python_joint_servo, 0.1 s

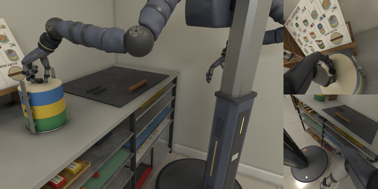R joints -52 30 1 130 49 -63 -34, 118 -201 879, -38 7 -92, 63 74 -21, 96, tips 15 -12 123, 21 106 124, 4 106 125, -13 107 122, -28 104 102. L joints -32 43 50 92 36 -63 26, 283 721 998, 1 0 -100, -55 -83 -1, 31, tips 15 -23 124, 24 -69 126, 6 -70 126, -10 -40 62, -22 -39 58. Torso joints 867. Base. Camera -576 800 1253, 77 -51 -39, -55 -84 0
right.servo_j([-0.911, 0.522, 0.013, 2.264, 0.863, -1.100, -0.587])
right.gripper.move(0.096)
right.move_thumb(0.015, -0.012, 0.123)
right.move_index(0.021, 0.106, 0.124)
right.move_middle(0.004, 0.106, 0.125)
right.move_ring(-0.013, 0.107, 0.122)
right.move_little(-0.028, 0.104, 0.102)
left.servo_j([-0.552, 0.747, 0.878, 1.605, 0.629, -1.100, 0.455])
left.gripper.move(0.031)
left.move_thumb(0.015, -0.023, 0.124)
left.move_index(0.024, -0.069, 0.126)
left.move_middle(0.006, -0.070, 0.126)
left.move_ring(-0.010, -0.040, 0.062)
left.move_little(-0.022, -0.039, 0.058)
torso.move(0.867)
base.move(0.000, 0.000, 0.000)

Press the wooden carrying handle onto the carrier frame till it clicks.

left.servo_j([-0.566, 0.759, 0.913, 1.646, 0.642, -1.149, 0.463])
left.gripper.move(0.040)
left.move_thumb(0.015, -0.019, 0.124)
left.move_index(0.024, -0.074, 0.125)
left.move_middle(0.006, -0.075, 0.126)
left.move_ring(-0.010, -0.040, 0.064)
left.move_little(-0.021, -0.039, 0.059)
